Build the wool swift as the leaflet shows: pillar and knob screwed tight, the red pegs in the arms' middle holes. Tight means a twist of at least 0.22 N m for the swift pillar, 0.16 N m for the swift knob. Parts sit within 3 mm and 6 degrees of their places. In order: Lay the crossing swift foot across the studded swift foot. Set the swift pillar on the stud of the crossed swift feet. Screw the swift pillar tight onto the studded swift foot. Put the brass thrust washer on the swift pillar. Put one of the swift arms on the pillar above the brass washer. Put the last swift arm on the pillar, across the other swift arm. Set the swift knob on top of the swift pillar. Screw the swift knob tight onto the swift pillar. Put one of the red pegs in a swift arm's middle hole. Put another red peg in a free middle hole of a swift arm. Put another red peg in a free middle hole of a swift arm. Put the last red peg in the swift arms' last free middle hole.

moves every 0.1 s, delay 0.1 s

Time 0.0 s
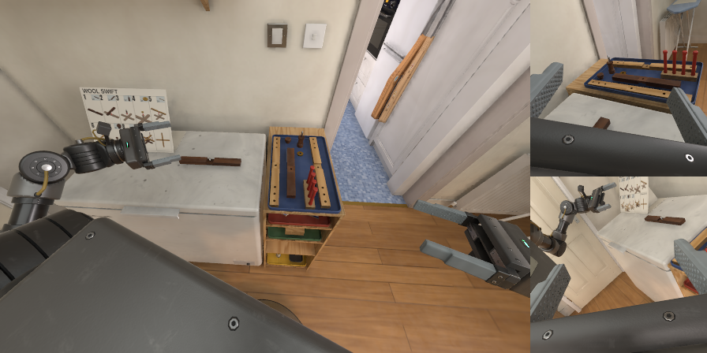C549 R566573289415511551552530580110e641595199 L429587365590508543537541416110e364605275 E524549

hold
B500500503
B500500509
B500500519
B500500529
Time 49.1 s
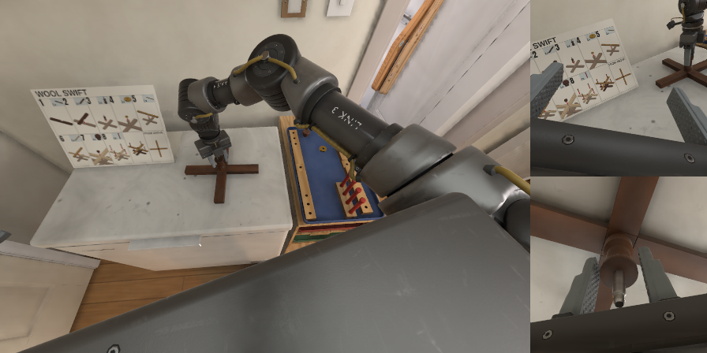C557 R454642361500600501578499562041e505545338 L356584284536508593584541464110e370602174 E481557

R500500500500440500500e501501500
R500500500500440500500e500499501
R500500500500440500500e500498500
R500500500500440500500e501501500
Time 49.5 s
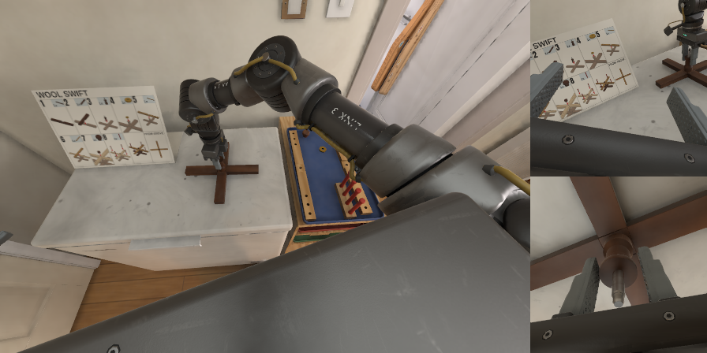C557 R454643361500600500501500600041e505546338 L356585284536508593584541464110e370603174 E481557

R500500500500440500500e501501500
R500500500500441500500e500498499
R500500500500440500500
R500500500500443500500
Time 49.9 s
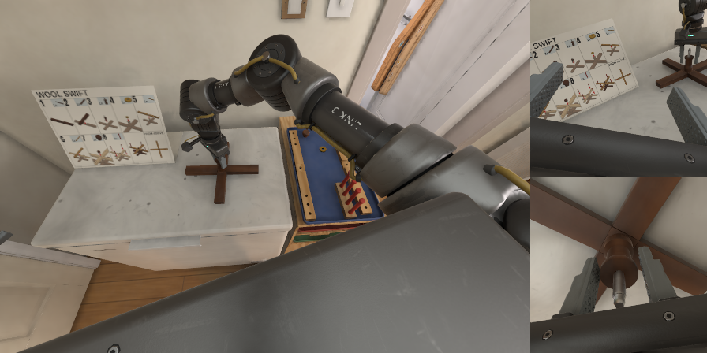C557 R453643361500600501423499564041e505546338 L356585284536508593584541464110e370603174 E481557

R501500500500464499500
hold
R500499500
R500499500500500500500
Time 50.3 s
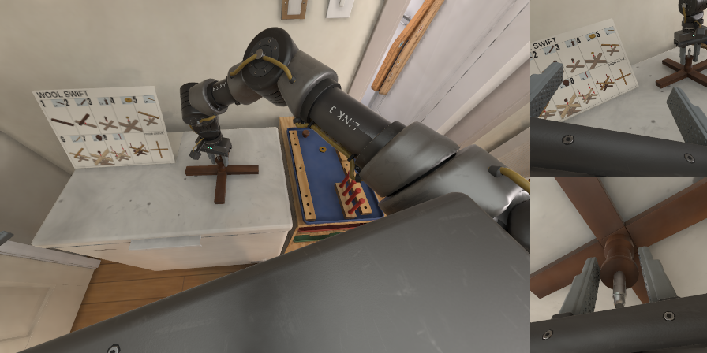C557 R454643361500600501403500526041e503542337 L356585284536508593584541464110e370603174 E481557

hold
R500500500500504500488
R500500500500523501500
R500500500500544501500
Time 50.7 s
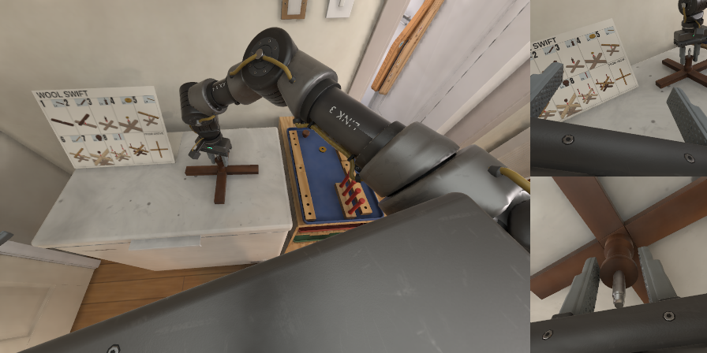C557 R454643361500600501405500531041e503542337 L356585284536508593584541464110e370603174 E481557

R501500500500554500500
R501500500500556500500
R501500500500556500500
R501500500500556500500
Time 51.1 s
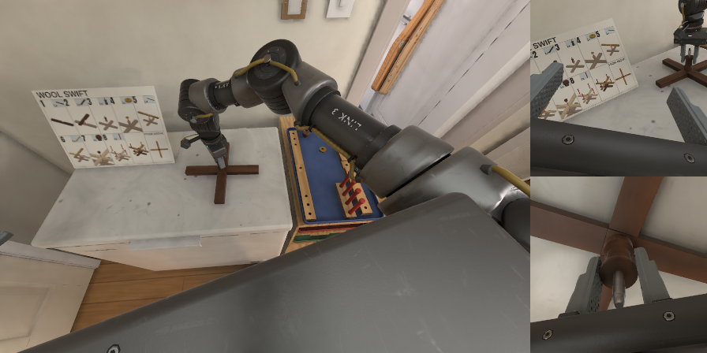C557 R454643361500600500456500590034e505547338 L356585284536508593584541464110e370603174 E481557

R500500500500555500500
R500500500500556500500
R500500500501556500500e501507500
R500500500501555500500e501502500
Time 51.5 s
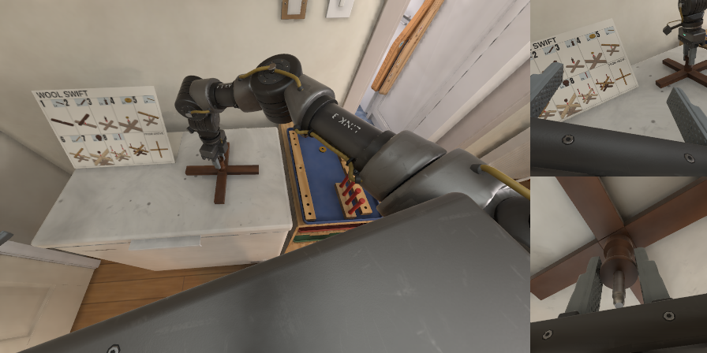C557 R454643361501600500536500593033e506553338 L356585284536508593584541464110e370603174 E481557

R500500500500555500500e500500500
R500500500500556500500e500499500 Le501497499
R500500499501556500500e500499499
R500500500501555500500e500502499
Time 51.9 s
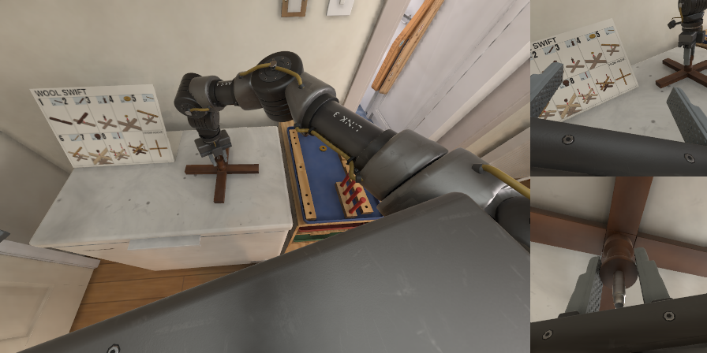C557 R454642361501600500593499536033e506553338 L356584284536508593584541464110e370603174 E481557

R500500499500555500500e500501499
R500500500500556500500e500500499
R500500500500556500500e499499500
R500500500500555500500e499500500
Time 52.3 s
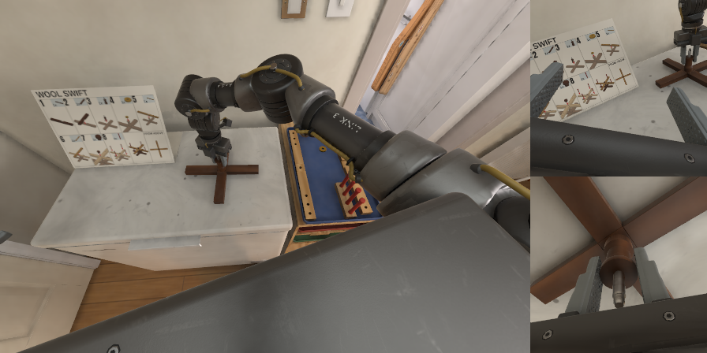C557 R454643361501600500590499456033e506553338 L356584284536508593584541464110e370602174 E481557

R500500499501555500500e501500500
R500500500501555500500e500499500
R500500500500556500500e500499499
R500500500500556500500e501501499
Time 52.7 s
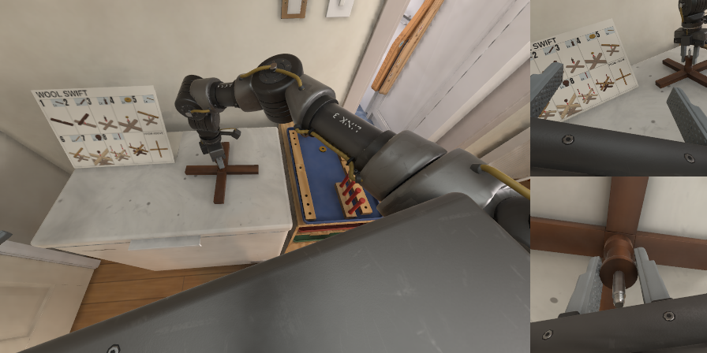C557 R454643361501600500529500404033e506553339 L356584284536508593584541464110e370602174 E481557

R500500500500555500500e501503500
R500500500500555500500e500501500
R500500500501555500500e501499500
R500500501501555500500e501499500
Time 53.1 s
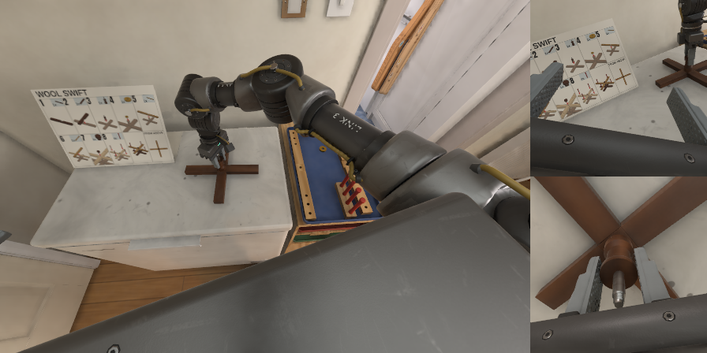C557 R454643361501600499449500414033e506553339 L356584284536508593584541464110e370602174 E481557

R500500501501556500500e502501499
R500500501500553500500
R500500500500533500500
hold
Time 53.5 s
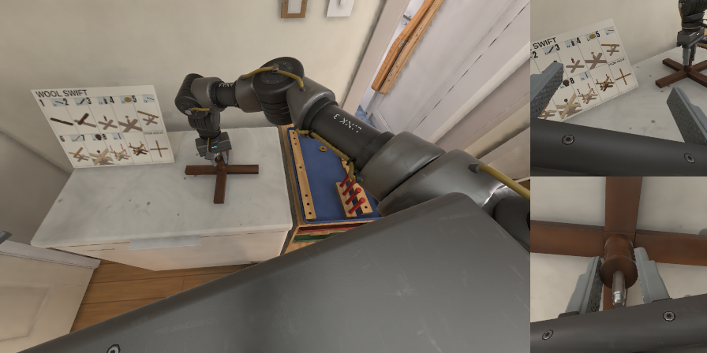C557 R454643361500600500403500474034e506554339 L356584284536508593584541464110e370602174 E481557

hold
hold
R500500500500475500514
R500500500500451500508e498487500
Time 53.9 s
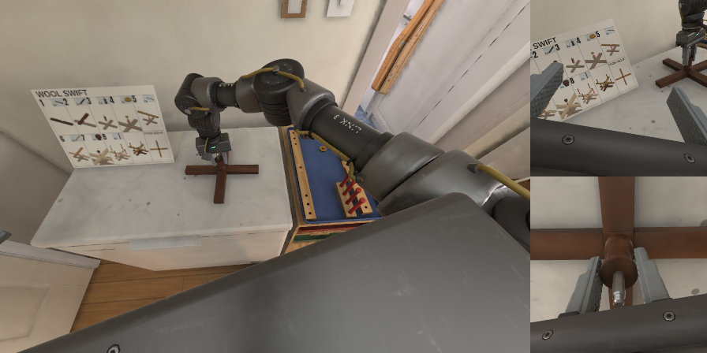C557 R454643361500600500403500474033e506555339 L356584284536508593584541464110e370602174 E481557

R500500500500441500500
R500500500500440500500
R500500500500440500500
R501500500500440499500
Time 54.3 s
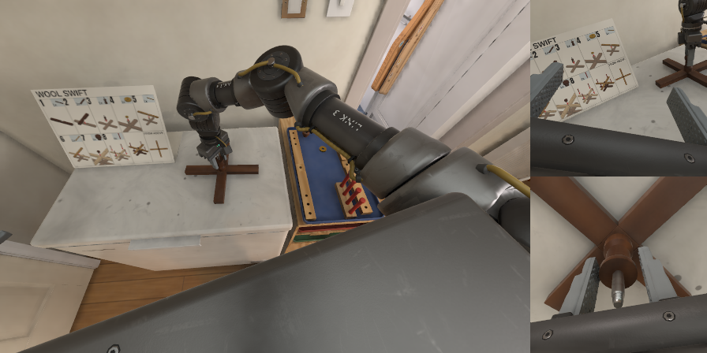C557 R454643361500600500458500409041e506550339 L356584284536508593584541464110e370602174 E481557

R501500500500440499500
R500499500500440500500e499495500
R500499500499440500500e500501500
R501500500499440500500e501502500
